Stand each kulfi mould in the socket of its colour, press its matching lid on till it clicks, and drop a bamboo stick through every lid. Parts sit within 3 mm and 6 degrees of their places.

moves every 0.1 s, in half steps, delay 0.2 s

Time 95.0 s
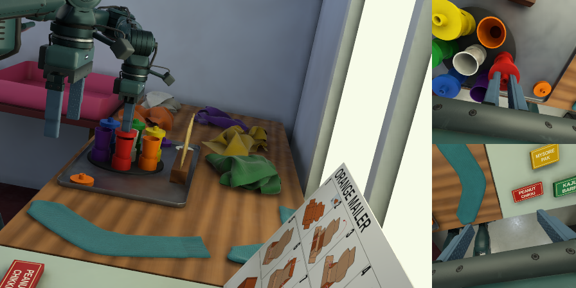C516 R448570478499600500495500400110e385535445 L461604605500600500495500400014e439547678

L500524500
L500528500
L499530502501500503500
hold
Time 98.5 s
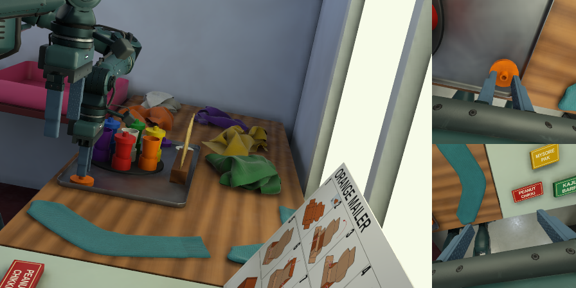C516 R448570478499600500495500400110e384535445 L443624572500600500495500400026e448561647

hold
L500502500
hold
hold
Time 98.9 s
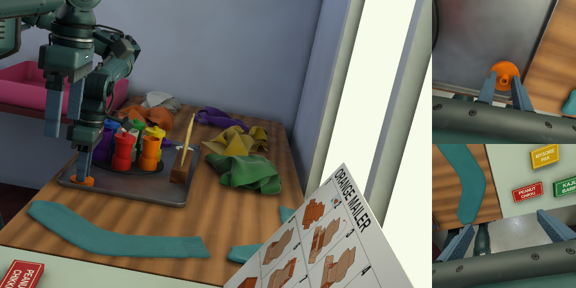C516 R448570478499600500495500400110e384535445 L443626571500600500495500400026e448562647

L500500500500500500474
hold
hold
hold
L500496500
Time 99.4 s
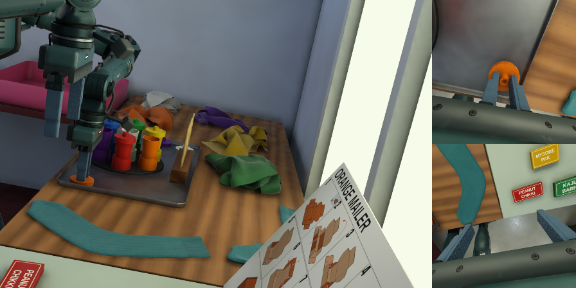C516 R448570478499600500495500400110e384535445 L443626571500600500495500400015e448562647

L502482501
L505464504
L516446520
L530434537
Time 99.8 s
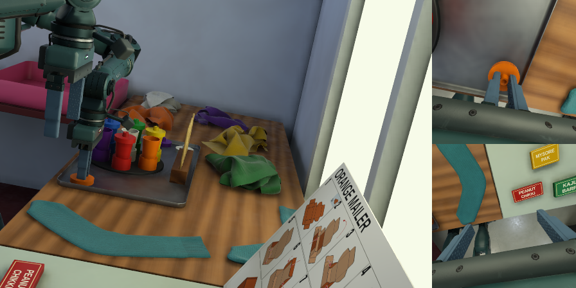C516 R448570478499600500495500400110e384535445 L443623572500600500495500400015e448560647

L542432550
L547436557
L552442561e490458559
L555446565500500500500e486460557
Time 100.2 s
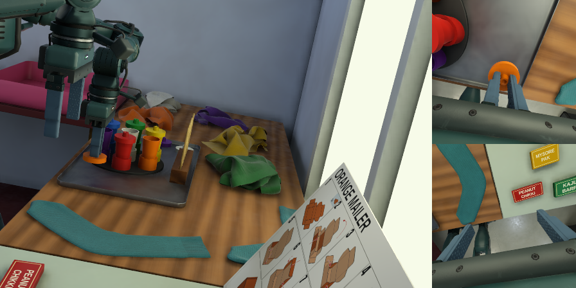C516 R448570478499600500495500400110e384535445 L451609580500600500495500400015e448552658

L554452567e483466556
L555456569
L558458568
L558466568
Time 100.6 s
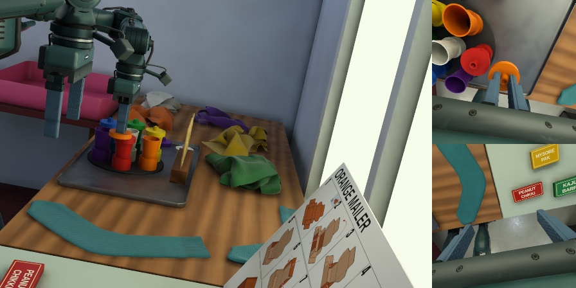C516 R447570478499600500495500400110e385535445 L463598595500600500495500400015e444544670

L553482564500500500500
L546500556
L528514536
L513518514
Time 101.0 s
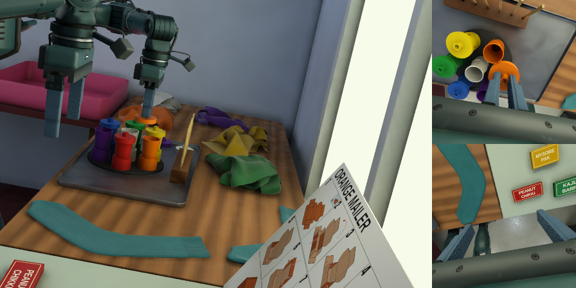C516 R448570478499600500495500400110e385535445 L475592610500600500495500400014e440542677

L503512503
L500506500
hold
hold
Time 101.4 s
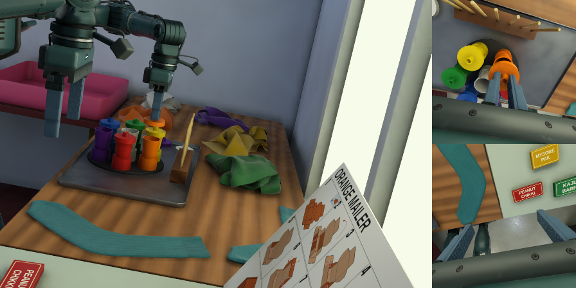C516 R448570478499600500495500400110e385535445 L478595613500600500495500400014e439543678

hold
hold
L500522500
L501544503
L501546503
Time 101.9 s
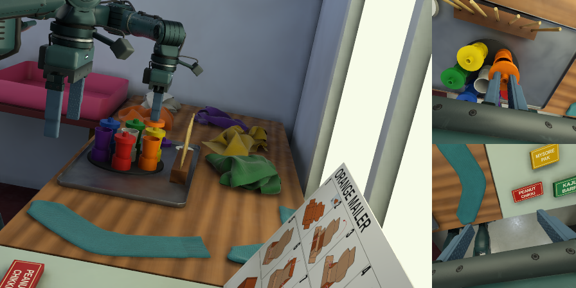C516 R447570478499600500495500400110e385535445 L478597613500600500495500400014e439544678

L500538500
L500534500
L500532500e497508501
L500526500e501500498
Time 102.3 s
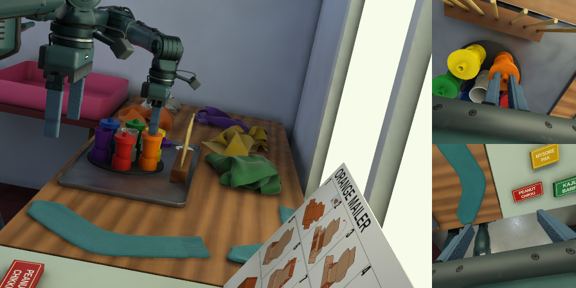C516 R448570478499600500495500400110e385535445 L478606613500600500495500400014e439548678

L499530502e497510501
Le498514499
L499530502
hold
